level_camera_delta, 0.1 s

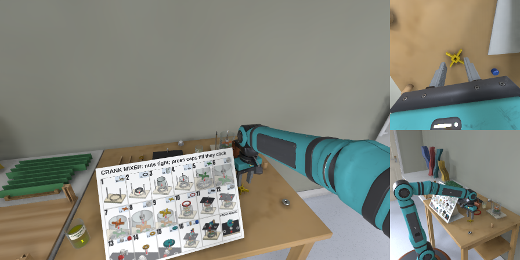R 203 542 554, 0 100 0, -93 0 -38, 42. Base. Camera 1393, 0 47 88, 100 1 0

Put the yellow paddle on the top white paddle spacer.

R500505500500500500500 B500500500
